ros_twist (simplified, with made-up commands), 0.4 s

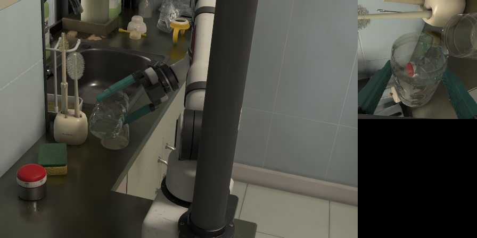R 276 -314 127, 73 50 -46, -41 -22 -88, 75. Camera -121 763 728, 18 -86 -47, -97 -25 8

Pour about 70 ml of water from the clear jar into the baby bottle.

twist: {linear: {x: 0.004, y: -0.001, z: 0.003}, angular: {x: 0.07, y: 0.05, z: -0.04}}
gripper: {position: 0.073}
